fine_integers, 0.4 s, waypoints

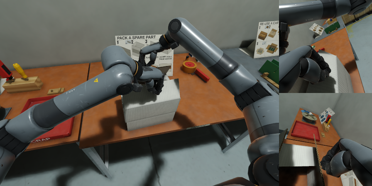R 621 -173 1083, -11 20 -97, 53 84 11, 0, tips 16 46 121, 24 52 125, 6 50 124, -13 49 121. L 461 -172 1081, -1 -20 -98, -35 92 -19, 0, tips 15 -45 122, 24 -50 124, 6 -50 124, -13 -50 121. Base. Head -14 46. Camera 128 -20 1442, 68 -17 -72, -25 -97 0
62116,-17317,108332,-8140,-28533,-2409,0,1555,4646,12103,2388,5190,12536,560,5000,12416,-1273,4893,12133,46091,-17245,108102,5446,-30318,3111,0,1524,-4531,12152,2377,-5036,12420,560,-4965,12357,-1286,-5018,12051,0,0,0,-2479,7975

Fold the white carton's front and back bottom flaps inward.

59314,-20023,104457,-8225,-27993,-3916,0,1952,6045,11500,2284,3841,11923,560,4501,12118,-1263,5180,12117,49329,-14169,104489,5653,-29836,4741,0,2257,-7747,10202,2182,-2894,11249,560,-3924,11855,-1343,-5170,12117,0,-1,-1,-2475,7969
